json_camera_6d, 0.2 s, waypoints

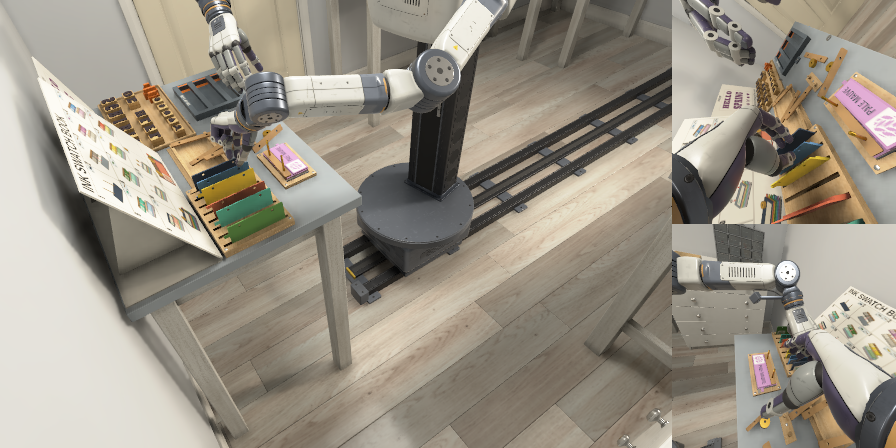R -184 -335 1000, 47 72 51, -3 59 -80, 96, tips 16 -10 124, 21 105 124, 4 102 126, -13 98 123, -28 95 107. L -214 -145 959, -25 73 63, 55 65 -53, 12, tips 15 -33 124, 23 -60 126, 6 -60 126, -9 -40 66, -21 -39 59. Base. Camera 1467, -6 -69 -72
{"right": {"position": [-0.184, -0.335, 1.000], "rotation": [0.881, -0.362, -0.305, -0.035, 0.594, -0.804], "gripper": 0.096, "thumb": [0.016, -0.010, 0.124], "index": [0.021, 0.105, 0.124], "middle": [0.004, 0.102, 0.126], "ring": [-0.013, 0.098, 0.123], "little": [-0.028, 0.095, 0.107]}, "left": {"position": [-0.214, -0.145, 0.959], "rotation": [0.794, -0.221, 0.567, 0.555, 0.645, -0.526], "gripper": 0.012, "thumb": [0.015, -0.033, 0.124], "index": [0.023, -0.060, 0.126], "middle": [0.006, -0.060, 0.126], "ring": [-0.009, -0.040, 0.066], "little": [-0.021, -0.039, 0.059]}, "base": [0.000, 0.000, 0.000]}

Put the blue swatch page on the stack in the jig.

{"right": {"position": [-0.184, -0.335, 1.000], "rotation": [0.881, -0.361, -0.306, -0.035, 0.594, -0.803], "gripper": 0.096, "thumb": [0.015, -0.012, 0.123], "index": [0.021, 0.106, 0.124], "middle": [0.004, 0.105, 0.126], "ring": [-0.013, 0.107, 0.122], "little": [-0.028, 0.104, 0.103]}, "left": {"position": [-0.214, -0.145, 0.959], "rotation": [0.794, -0.221, 0.567, 0.555, 0.645, -0.526], "gripper": 0.012, "thumb": [0.015, -0.033, 0.125], "index": [0.023, -0.060, 0.126], "middle": [0.006, -0.060, 0.126], "ring": [-0.010, -0.040, 0.066], "little": [-0.021, -0.039, 0.059]}, "base": [0.000, 0.000, 0.000]}
